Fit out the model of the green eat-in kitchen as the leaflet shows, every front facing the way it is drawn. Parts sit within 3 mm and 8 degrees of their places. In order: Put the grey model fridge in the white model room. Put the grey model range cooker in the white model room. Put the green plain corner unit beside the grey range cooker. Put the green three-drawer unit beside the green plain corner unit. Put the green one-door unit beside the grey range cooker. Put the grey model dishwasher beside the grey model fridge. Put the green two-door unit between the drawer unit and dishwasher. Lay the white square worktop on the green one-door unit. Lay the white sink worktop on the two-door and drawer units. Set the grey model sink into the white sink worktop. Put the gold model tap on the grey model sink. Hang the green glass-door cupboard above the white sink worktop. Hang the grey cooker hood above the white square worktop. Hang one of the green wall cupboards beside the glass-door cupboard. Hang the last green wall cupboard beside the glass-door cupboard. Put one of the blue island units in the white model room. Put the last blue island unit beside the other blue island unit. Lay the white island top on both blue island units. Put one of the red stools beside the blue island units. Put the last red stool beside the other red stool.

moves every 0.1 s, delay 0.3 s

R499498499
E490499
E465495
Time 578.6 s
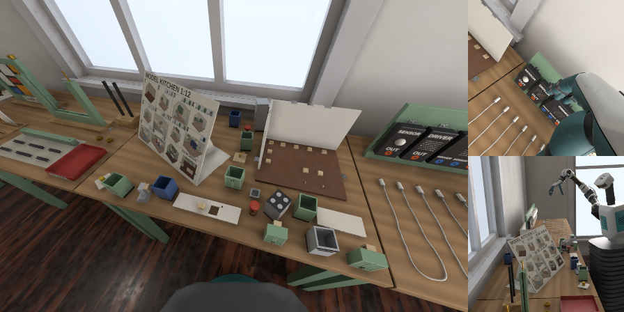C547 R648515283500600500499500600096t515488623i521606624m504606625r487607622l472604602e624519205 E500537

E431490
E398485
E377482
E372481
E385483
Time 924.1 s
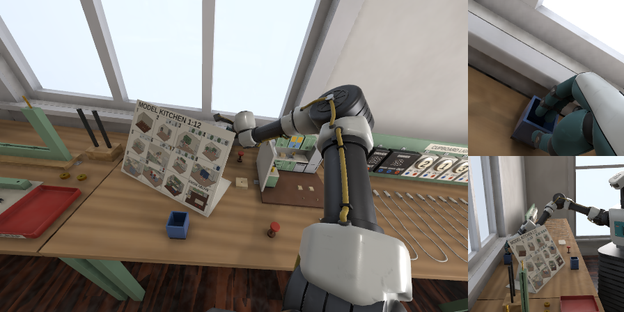C537 R506604414479597513498486599018t515531625i524563626m506563626r490540566l479539560e563523325 E455530

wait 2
Rt500506500i500494500m500494500
hold
Rt500506499i500493499m500494499
R500498499t500505499i500493499m500494499
Rt500504500i500494500m500494500
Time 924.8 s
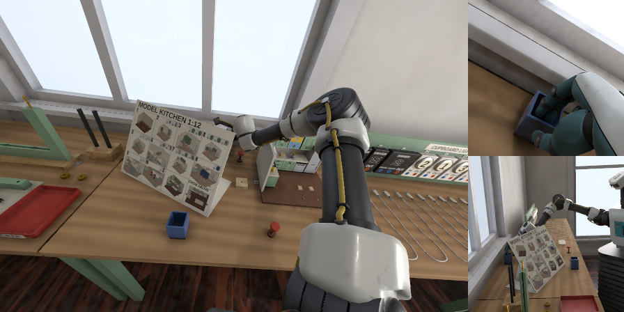C537 R506606414479597513498486599015t515532625i524562626m506562626r490540566l479539560e562525326 E455530

Rt500501500i500498500m500495500
Rt501502499i499499499m500500499r500500499l500500499
Rt501507497i499497498m499499498r500500497l500500498
Rt501510496i499496498m499498497l501500497
Rt501509497m500496498r500500497
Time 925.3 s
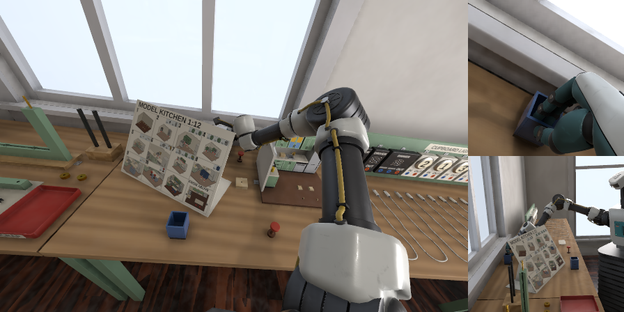C537 R506606415479597513498486599001t515537625i524554626m507553626r490540566l479539560e562525326 E455530

R501492498i499495498r500500497l501501497
R502482498r500500497
R503468499r500500497l500500498
R504455500r500500497l500500498
R507446499500504500500
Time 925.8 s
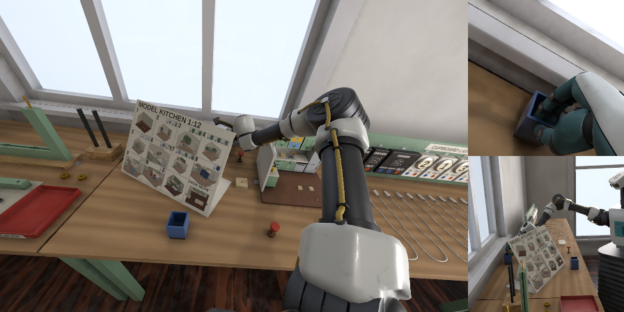C537 R506606414479597513498486599000t515539623i524554625m507554625r490540562l479539556e562525326 E455530

R511442497500512500500m499495498r500501497l500501498
R517442494500520500500
R523444491500526500500
R528446489500530500500i499496499r500501499l500501499
R532447487500532499500
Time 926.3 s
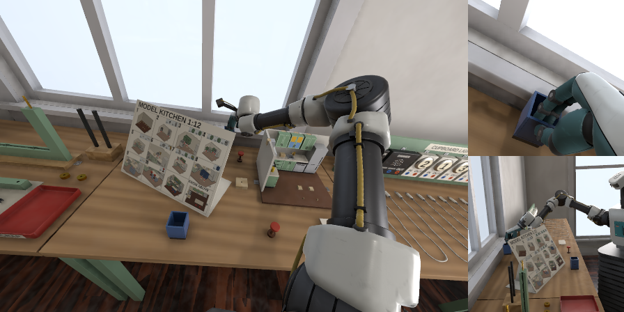C537 R509586415479597514504486599000t515539623i524553625m507554625r490540558l479540553e566517321 E455530

R533449486500531499500
R533451486500528499500m500496498r499501499
R530456488500523500500
R525461490500518500500
R517472493500511499500
